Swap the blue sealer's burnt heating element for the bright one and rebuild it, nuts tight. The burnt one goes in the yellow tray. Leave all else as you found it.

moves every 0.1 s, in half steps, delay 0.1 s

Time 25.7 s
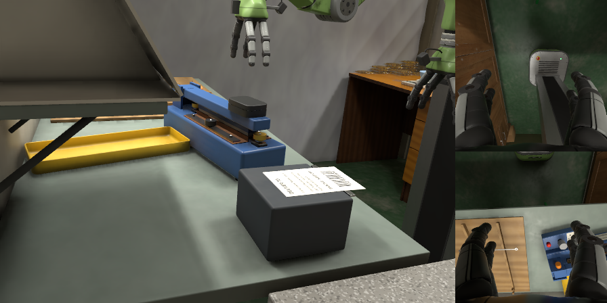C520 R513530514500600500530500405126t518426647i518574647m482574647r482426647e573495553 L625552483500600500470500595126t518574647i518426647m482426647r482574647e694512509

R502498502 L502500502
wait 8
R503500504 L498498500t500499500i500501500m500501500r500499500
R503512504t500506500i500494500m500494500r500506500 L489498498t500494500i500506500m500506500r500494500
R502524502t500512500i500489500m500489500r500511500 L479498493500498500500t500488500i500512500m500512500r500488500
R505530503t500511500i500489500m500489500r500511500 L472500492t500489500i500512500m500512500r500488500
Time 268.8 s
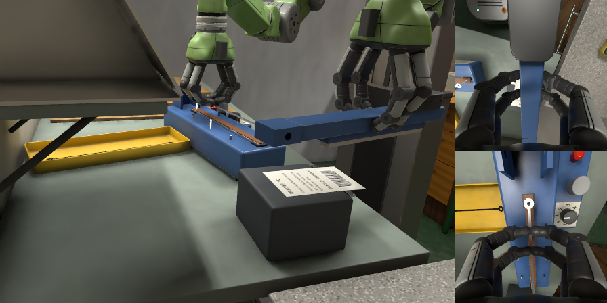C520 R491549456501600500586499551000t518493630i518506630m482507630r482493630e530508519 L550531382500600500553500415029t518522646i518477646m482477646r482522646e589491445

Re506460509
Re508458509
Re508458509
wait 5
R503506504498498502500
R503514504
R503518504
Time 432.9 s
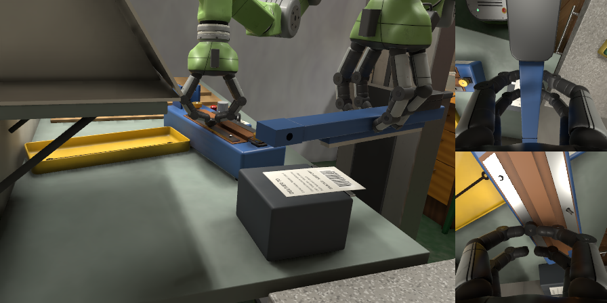C520 R493552434499599483599499489016t519484630i518516630m482511629r482489629e530505512 L550531382500600500553500415029t519522646i518477646m482477646r482522646e589491445

R486502512500622502500 Li501546471m501545472r501454471
R486502514500622502500 Li501546471m501545472r501454471
R489502518500622502500 Li501546472m501546472r501454471
R491502520500624500500 Li501546472m501546472r501454471
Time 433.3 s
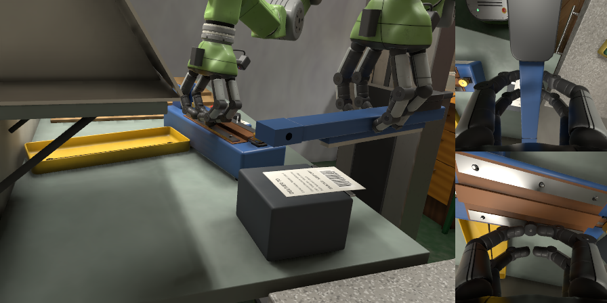C520 R490552436486599491555500416016t519484630i518516631m482510628r482490628e531505510 L550531382500600500553500415029t518522646i518477646m482477646r482522646e589491445

R495502521500624500500 Li501546472m501546472r501454471
R500502522500622502500
R504502522500622502500
R506502521500622502500
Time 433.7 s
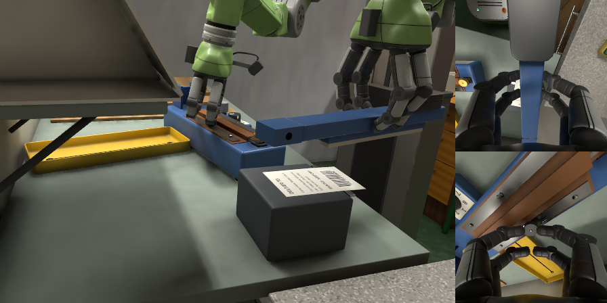C520 R489552439484599503481500402016t519484630i518516631m482510628r482490628e531503507 L550531382500600500553500415029t518522646i518477646m482477646r482522646e589491445

R509502519500624500500
R511502516502618500500t500502499i500495498
R508502513502580500500t500501500i500498500
Rt500499500i500501500m500501500r500499500
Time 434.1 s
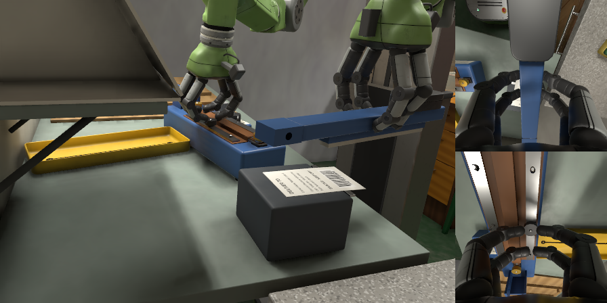C520 R491552442492599515413500451016t519484630i518516631m482510628r482490628e529499503 L550531382500600500553500415029t518522646i518477646m482477646r482522646e589491445

R497502505500464500500t500499500i500502500m500502500r500498500
R490502500500408500500t500498500i500503500m500503500r500497500
R489500494500380502500t500497500i500503500m500503500r500497500
R492498491500374502500t500494500i500506500m500508500r500492500
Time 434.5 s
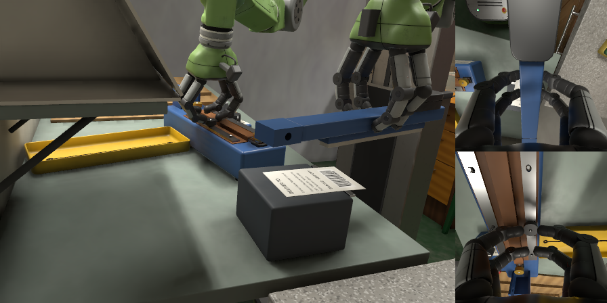C520 R490553442490599513421500439019t519482630i518518630m482511628r482489628e529500503 L550531382500600500553500415029t518522646i518477646m482477646r482522646e589491445

R496498488500374500500i500506500m500508501r500492501
R498498486500376500500t500498501i500503500m500507502r500493502
R500498488500378500500m500504502r500496502
R504498487500378500500i500499500r500497501
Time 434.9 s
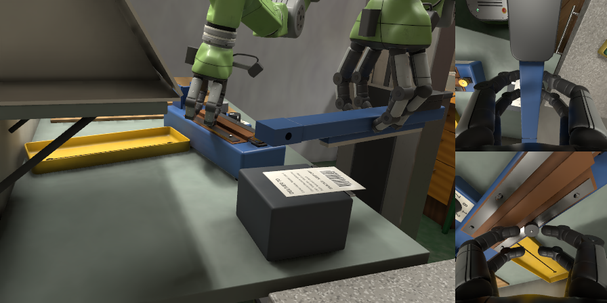C520 R489553438483599499510500400030t519477630i518523631m482520629r482480630e532505509 L550531382500600500553500415029t518522646i518477646m482477646r482522646e589491445

R508498489498376500500t500501500
R511498490498376500500i500499500m500501500
R513498494500376500500
R516498497500378500500
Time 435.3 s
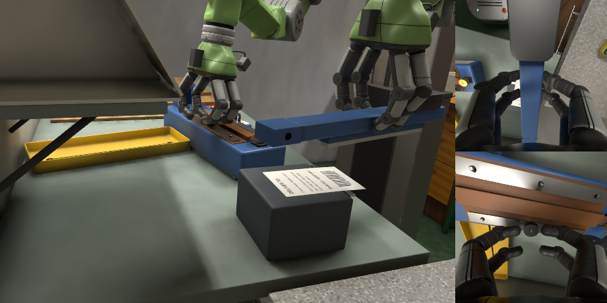C520 R490552435489598487577500436028t519478631i518522630m482521630r482478630e531506511 L550531382500600500553500415029t518522646i518477646m482477646r482522646e589491445

R518498501500376500500
R519498505500376500500
R515498508500378500500
R514498510500376500500
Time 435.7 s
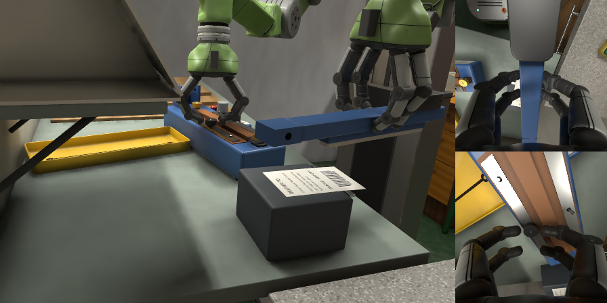C520 R494553434503599484598500519028t519478631i518522630m482522630r482478630e529504511 L550531382500600500553500415029t518522646i518477646m482477646r482522646e589491445

R514498514500376498500
R513498516500376498500
R507496519500376500500
R506498521500376500500
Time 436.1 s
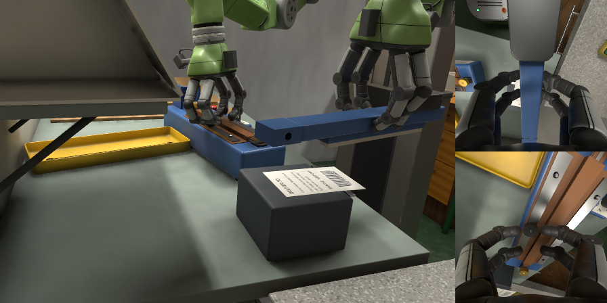C520 R497553436516598492547499588028t519478631i518522630m482522630r482478630e526498508 L550531382500600500553500415029t518522646i518477646m482477646r482522646e589491445

R501498520500376500500
R497498521500376500500
R493496519498376500500
R491496518498376500500t500503500i500497500m500498500r500502500
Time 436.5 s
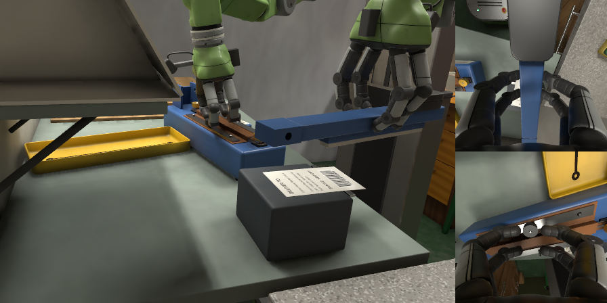C520 R497553440516598507461499592028t519478631i518522630m482522630r482478630e525490504 L550531382500600500553500415029t518522646i518477646m482477646r482522646e589491445

R488498514500376500500t500505500i500495500m500495500r500505500
R488498512500384500500
R493498507500426500500t500499500i500495500m500495500r500505500
R497498507500470500500i500496500m500496500r500505500
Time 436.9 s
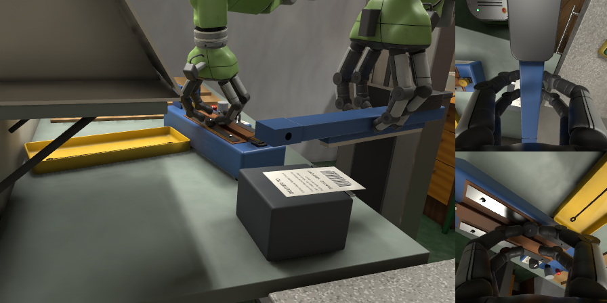C520 R494552443505599516404500530020t519482631i518518630m482518630r482482630e526485502 L550531382500600500553500415029t518522646i518477646m482477646r482522646e589491445

Rt500500499i500497499m500498499r500502499
R501498504t500504498i500494497m500496497r500504497
R503498504500502500500t500507497i500491495m500493496r500507496
R506498501500532502500t500504498i500495497m500496498r500503498e495494495
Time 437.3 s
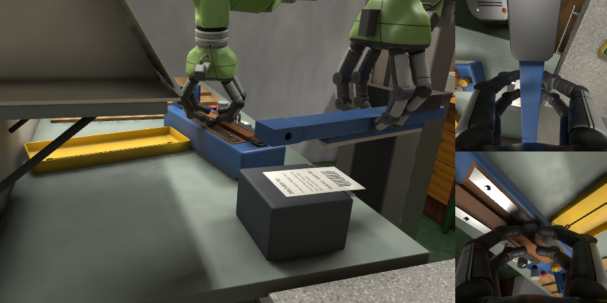C520 R494553443503598517401500517018t519481630i518516630m482514629r482486629e526484502 L550531382500600500553500415029t518522646i518477646m482477646r482522646e589491445

R512498498500578502500t500505498i500493497m500496499r500504499
R515498495500610500500t500505499i500492497
R513500496500622498500t500503500i500494498m500500501r500500501
R511500492500624500500
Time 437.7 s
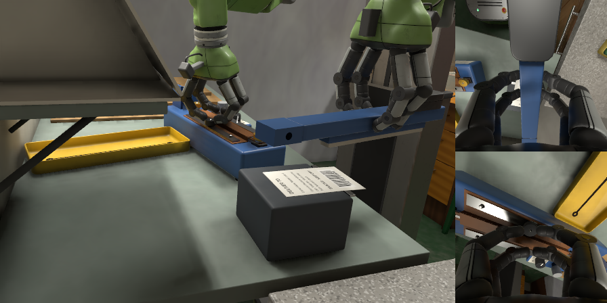C520 R496552442510598514419499559016t519483629i518515630m482509627r482491627e525485502 L550531382500600500553500415029t518522646i518477646m482477646r482522646e589491445

R509502490500624500500
R504502489498624500500m500501501r500499501
R502502488498622500500
R498502488500622500500
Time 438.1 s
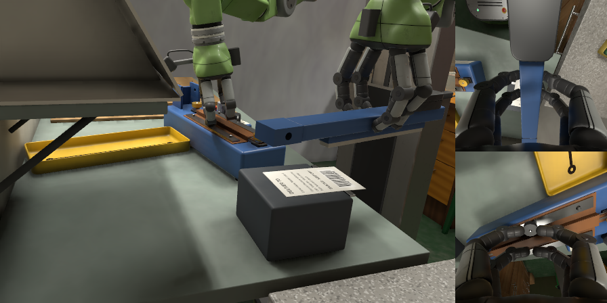C520 R497552439517599501495500600016t519483630i518515630m482510628r482490628e525493506 L550531382500600500553500415029t518522646i518477646m482477646r482522646e589491445

R494502489500622498500
R490502491500624498500
R487502494500624500500
R485502496500622500500
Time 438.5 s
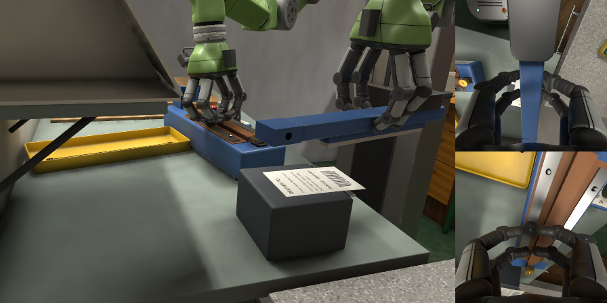C520 R496552435512599488573500568016t519483630i518515630m482510628r482490628e527501510 L550531382500600500553500415029t518522646i518477646m482477646r482522646e589491445

R484502501498622500500
R482502503498622500500
R483502507500622500500
R484502511500624500500
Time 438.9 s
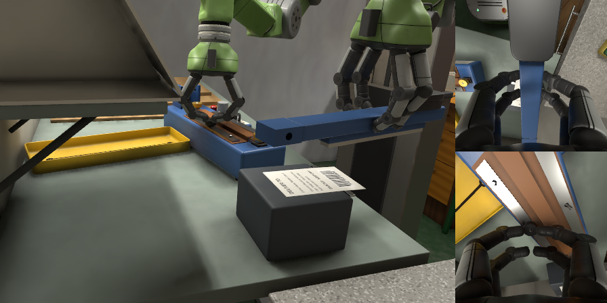C520 R493552434498599483599500487016t519484630i518515630m482510628r482490628e530505512 L550531382500600500553500415029t518522646i518477646m482477646r482522646e589491445

R486502514500624500500
R489502518500622502500
R491502520500622502500
R495502521500624500500
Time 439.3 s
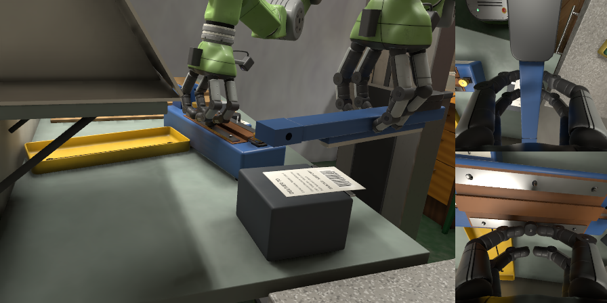C520 R489552436486599491553500415016t519484630i518516630m482510628r482490628e531505510 L550531382500600500553500415029t518522646i518477646m482477646r482522646e589491445

R498502523500624500500
R502502522500622500500
R506500521500622502500
R509500519502622502500
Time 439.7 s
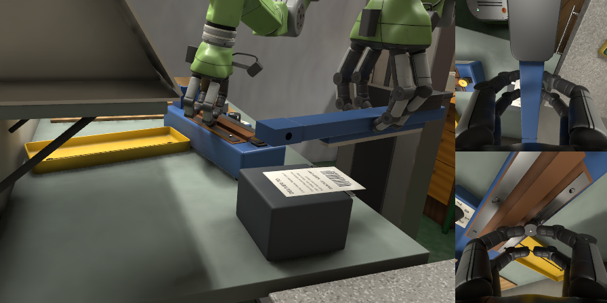C520 R489552440484599505468500405016t519484630i518516630m482510628r482490628e531503506 L550531382500600500553500415029t518522646i518477646m482477646r482522646e589491445

R511502518500622500500
R510502515500596500500t500501500i500497499
R506500511500554500500t500501500i500501500
R499500506500490500500t500499500m500501500r500499500
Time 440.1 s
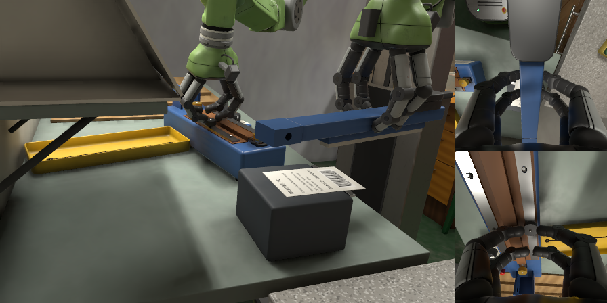C520 R491552442493599515409500459016t519484630i518515630m482510628r482490628e529499502 L550531382500600500553500415029t518522646i518477646m482477646r482522646e589491445

R492502501500428500500t500498500i500502500m500502500r500498500
R489500496500388500500t500497500i500503500m500503500r500497500
R490498491500376500500t500496500i500504500m500504500r500496500
R494498489500374500500t500496500i500506500m500509501r500492501
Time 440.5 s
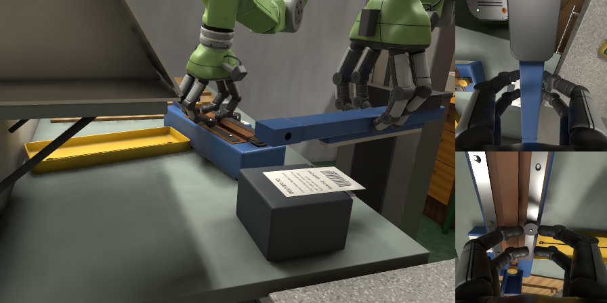C520 R489553441487599510439500421022t519481630i518519630m482512628r482488628e530502505 L550531382500600500553500415029t518522646i518477646m482477646r482522646e589491445

R498498486500376502500i500504500r500492501
R500498486500376500500t500499501i500501500m500507502r500494502
R504498487500376500500
R506498489498378500500r500498501
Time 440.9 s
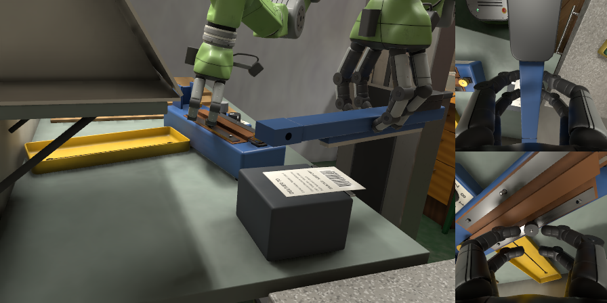C520 R489553438483599498512500401029t519478630i518523630m482520630r482480630e531505508 L550531382500600500553500415029t518522646i518477646m482477646r482522646e589491445

R511498490498378500500
R513498492500378500500
R515500495500376500500
R516498499500376500500
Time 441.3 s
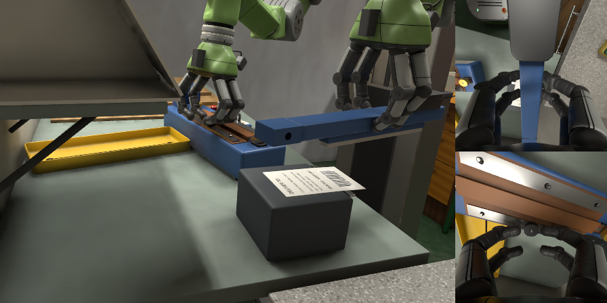C520 R491553435491599486584500446028t519478631i518522630m482522631r482479631e531506512 L550531382500600500553500415029t518522646i518477646m482477646r482522646e589491445

R517498503500376500500
R517496505500376500500
R516498510500376498500
R514498512500376498500
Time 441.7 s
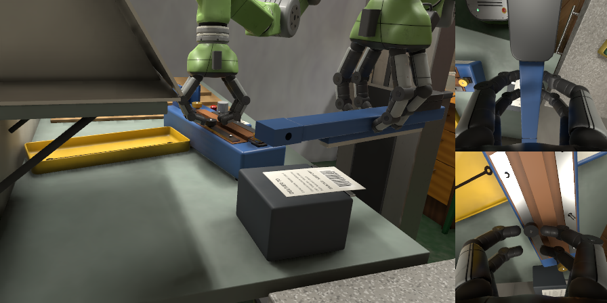C520 R494553434505599484595500532028t519478631i518522630m482522631r482478631e528503511 L550531382500600500553500415029t518522646i518477646m482477646r482522646e589491445

R513498516500378500500
R509496519498376500500
R507498521500376500500
R501496520500376500500
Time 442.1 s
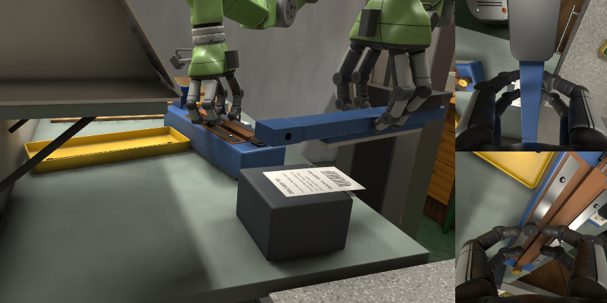C520 R497553437516599494535500594028t519478631i518522630m482522631r482478631e526497508 L550531382500600500553500415029t518522646i518477646m482477646r482522646e589491445

R499498520500376500500
R495498519500376500500
R493498517500376500500t500501500m500499500
R490496514500376500500t500506500i500495500m500495500r500505500
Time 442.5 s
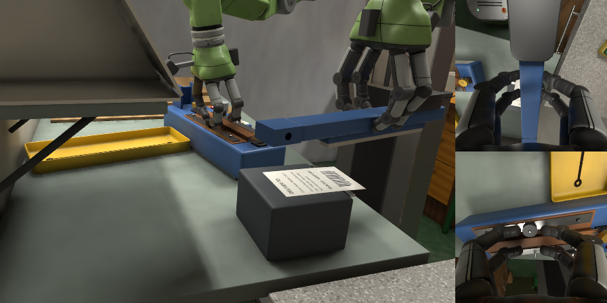C520 R497553441515598509449500586028t519478631i518522630m482522631r482478631e525489503 L550531382500600500553500415029t518522646i518477646m482477646r482522646e589491445

R488498514500378500500
R489496510500406500500i500495500m500495500r500505500
R495498507500454500500t500498500i500495500m500495500r500505500
Rt500499499i500497499m500497499r500503499
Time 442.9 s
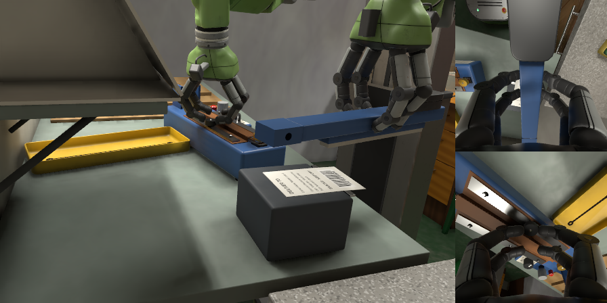C520 R494552443504598517402500522019t519483631i518517630m482517631r482483631e526484501 L550531382500600500553500415029t518522646i518477646m482477646r482522646e589491445

Rt500501498i500496497m500497497r500503497
Rm500498498r500502498
R506498501500530500500t500504499i500496498m500497499r500503499
R512498500500578500500
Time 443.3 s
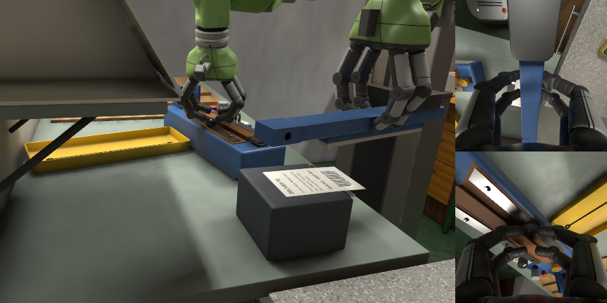C520 R494553443503598517401500517017t519482630i518515629m482513628r482487628e526484501 L550531382500600500553500415029t518522646i518477646m482477646r482522646e589491445

R516498497500612500500r500502500
R513500494500622500500i500495499
R511500492500622500500t500503500i500494499m500498500r500502500
R509500490498622500500
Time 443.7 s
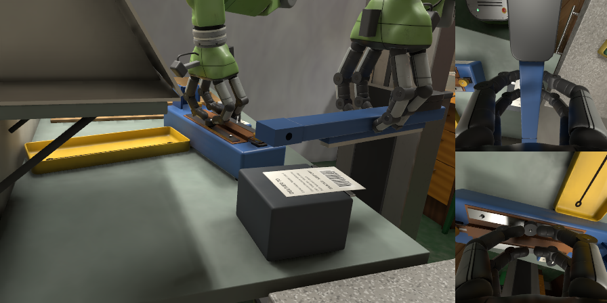C520 R496552441513598512434500575016t519484630i518516630m482511628r482489628e525488502 L550531382500600500553500415029t518522646i518477646m482477646r482522646e589491445

R504502489498622500500t500503499i500494498
R500502488500624500500
R498502488500624498500
R494502489500622498500
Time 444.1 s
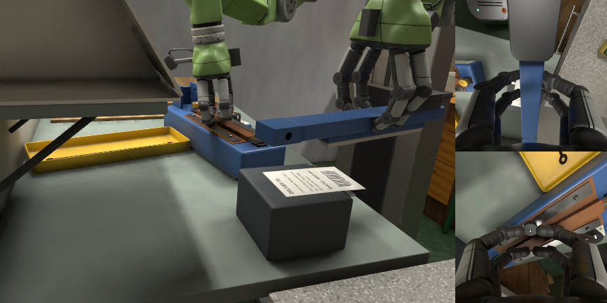C520 R497552438516599497516500599016t519484630i518515630m482509628r482490628e525496507 L550531382500600500553500415029t518522646i518477646m482477646r482522646e589491445

R490502491500622500500
R487502494500622500500
R485502496498624500500
R484502499498622500500
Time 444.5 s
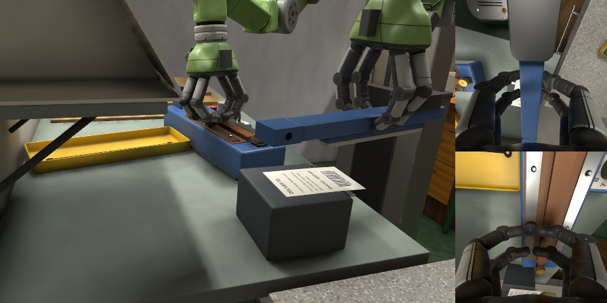C520 R495552434509599486586500550016t519484630i518515630m482509628r482490628e527502510 L550531382500600500553500415029t518522646i518477646m482477646r482522646e589491445

R482502503500622500500t500504498i500493497m500499499r500501499
R483502507500624500500
R484502511500624502500
R486502514500622502500
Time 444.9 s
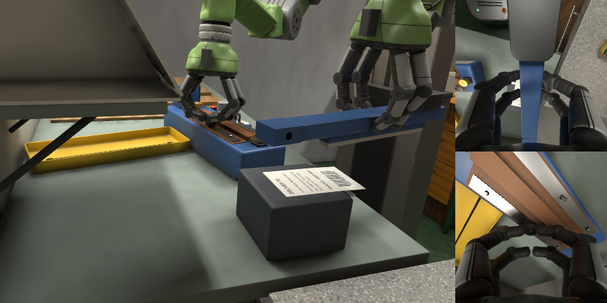C520 R491552434493599485589500455016t519484630i518516630m482509628r482491628e531506511 L550531382500600500553500415029t518522646i518477646m482477646r482522646e589491445

R489502518500622500500t499503499i500494497
R491502520500622500500m500501501r500499501
R493502521500624502500
R497502521500624502500t500502499i500494498
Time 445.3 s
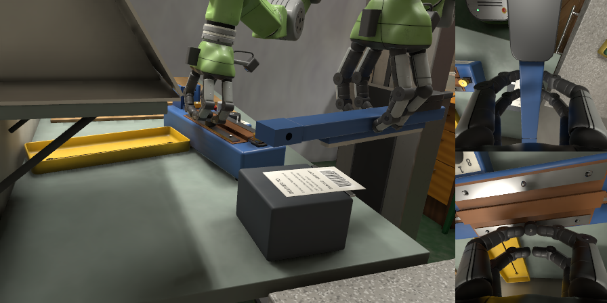C520 R489552437485599494533500406016t518484630i518516630m482509628r482491628e531505509 L550531382500600500553500415029t518522646i518477646m482477646r482522646e589491445

R502502522500622502500
R506502521500622500500r500499500
R507502519500622500500
R511500518500622500500
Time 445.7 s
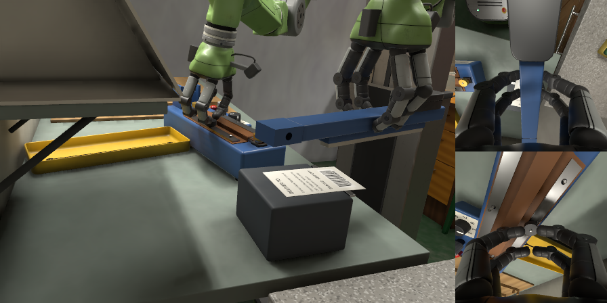C520 R490552441487599510439500421016t518484630i518516630m482509628r482490628e530501504 L550531382500600500553500415029t518522646i518477646m482477646r482522646e589491445

R510500515502596500500t500501500i500498499
R508500511502556500500t500501500i500501500
R501500506500496500500t500499500m500501500
R494502501500438500500t500498500i500502500m500502500r500498500
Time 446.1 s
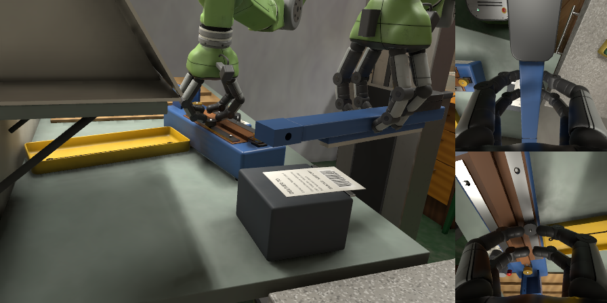C520 R491552442494598516406500465016t518483630i518516630m482509628r482490628e528499502 L550531382500600500553500415029t518522646i518477646m482477646r482522646e589491445

R489500498500402500500t500497500i500503500m500503500r500497500
R491498493500394500500t500496500i500504500m500504500r500496500
R492498491500392502500t500496500i500507500m500509501r500492501
R496498490500392502500i500505500m500509501r500492501
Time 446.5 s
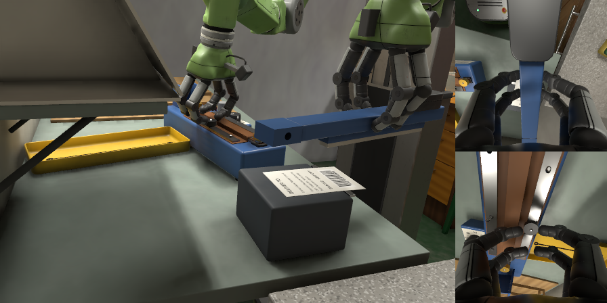C520 R489553441487599510440500420022t518481630i518519630m482512628r482487628e530502504 L550531382500600500553500415029t518522646i518477646m482477646r482522646e589491445

R498498490500394500500i500501500m500507502r500493502
R500498490500394500500m500504501
R502498489500394500500t500500501
R504496489498394500500
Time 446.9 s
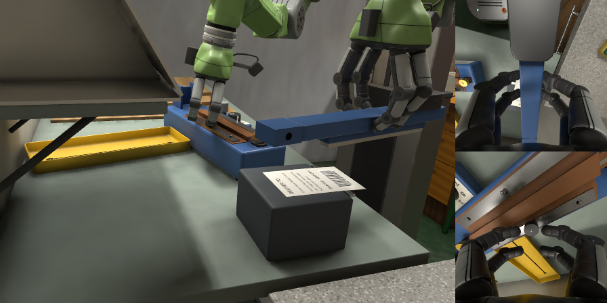C520 R489553437483598497522501403029t518478630i518522630m482521630r482479630e532505509 L550531382500600500553500415029t518522646i518477646m482477646r482522646e589491445

R509498490500394500500
R511500494500394500500t500502500
R513498496500394500500t500506500i500495500m500495500r500505500
R514498498500394498500
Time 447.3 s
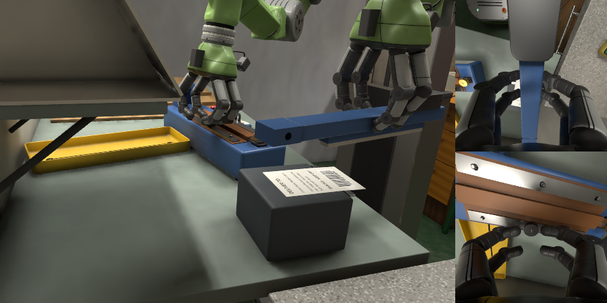C520 R490553435489599487578500437028t518478631i518522630m482522630r482479631e531506511 L550531382500600500553500415029t518522646i518477646m482477646r482522646e589491445

R510498500500420498500i500495500r500505500
R504496501498462500500t500503500i500495500m500495500r500505500
Ri500501500
Rt500498500i500499500m500500501r500501500
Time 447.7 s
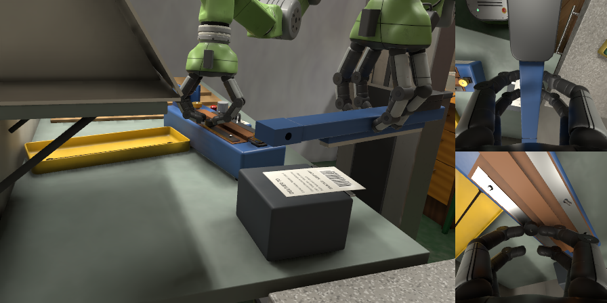C520 R492552434498599483599500487018t518484631i518518631m482516630r482484631e530505512 L550531382500600500553500415029t518522646i518477646m482477646r482522646e589491445

R501500504t500500498i500495497m500497498r500503498
R497500505500526500500t500501498i500493497r500504498
R491498508500570500500t500504498i500493497m500495497r500505497
R487498510500600500500m500497499r500503499
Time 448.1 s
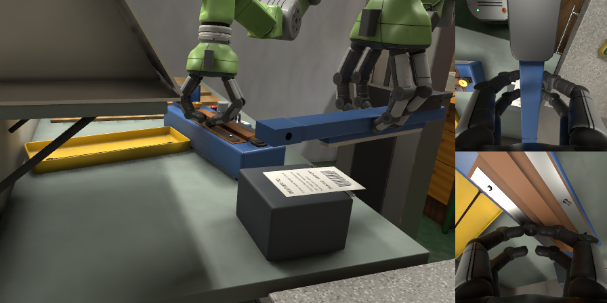C520 R492553434497598483598500481017t518484630i518517630m482513629r482488629e530506512 L550531382500600500553500415029t518522646i518477646m482477646r482522646e589491445

R488500512500610500500i500494498
R490500512500610500500i500492497m500498500r500502500
R490500516500610500500m500498499r500502499
R493500517500610500500t500504498i500490496m500497499r500503499
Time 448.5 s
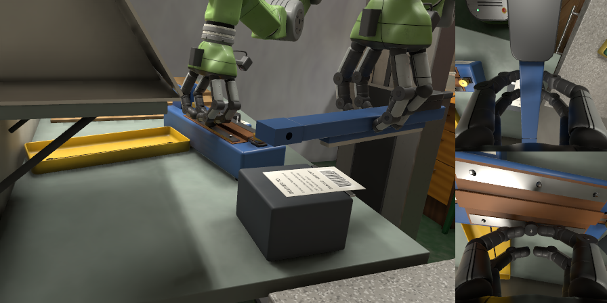C520 R490552436486599490559500420017t518484630i518517630m482510628r482491628e531506510 L550531382500600500553500415029t518522646i518477646m482477646r482522646e589491445

R497502519500610500500
R499502520500610502500t500506497i500489495m500497498r500503498
R504500522500610500500
R507500519500610500500t500507497i500488495m500497498r500503498
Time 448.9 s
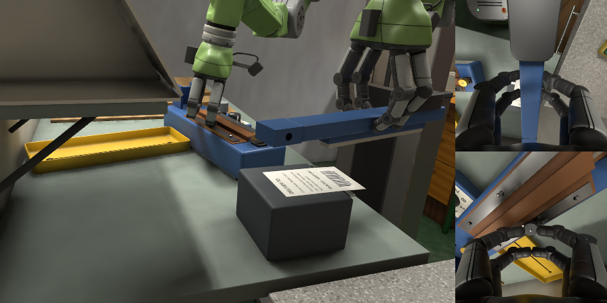C520 R489552439483599503485500401016t518484630i518516630m482508627r482493627e531504507 L550531382500600500553500415029t518522646i518477646m482477646r482522646e589491445

R509502519500610500500i500488494r500503498
R508502515500586500500t500503498i500494497m500499499r500501499
R504502512500550500500t500500499i500499500m500501500r500499500
R501502508500522500500t500499500i500501500
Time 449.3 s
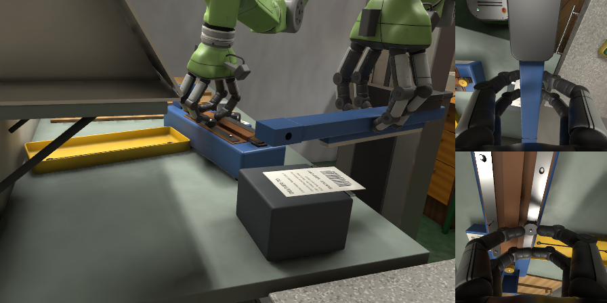C520 R490552441489599513423500436016t518484630i518516630m482507626r482494626e529500503 L550531382500600500553500415029t518522646i518477646m482477646r482522646e589491445

R501500506t500498500i500502500m500502500r500498500
Rt500498500i500503500m500503500r500497500
Rt500496500i500504500m500504500r500496500
Rt500495500i500506500m500510502r500489502
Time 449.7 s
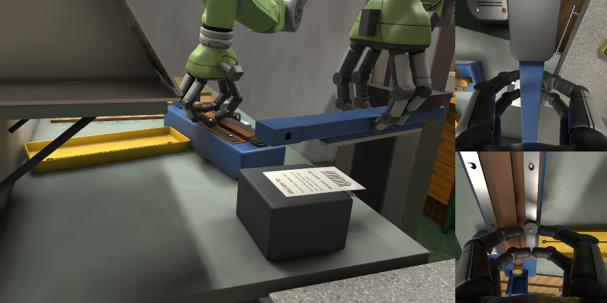C520 R490553442490599514417500444020t518482630i518518630m482509626r482492626e529500503 L550531382500600500553500415029t518522646i518477646m482477646r482522646e589491445

Rt500497501i500504500m500510503r500489503
Ri500501500m500509503r500491503
R503496504
Rt501500500r500497501
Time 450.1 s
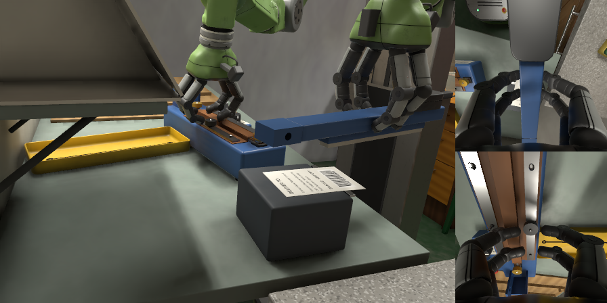C520 R490553442490599514417500444029t518478630i518523630m482519629r482481629e529500503 L550531382500600500553500415029t518522646i518477646m482477646r482522646e589491445

Rm500501501
Rm500501501r500499501
hold
R503494504
R501476506500498500500
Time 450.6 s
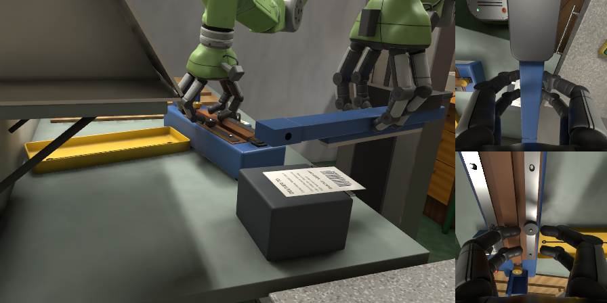C520 R491552442490599514417500444028t519478630i518522630m482522630r482478631e529500503 L550531382500600500553500415029t518522646i518477646m482477646r482522646e589491445

R498456512500488500500
R487444534500466500500
R477446560500440500500
R467452584500412500500
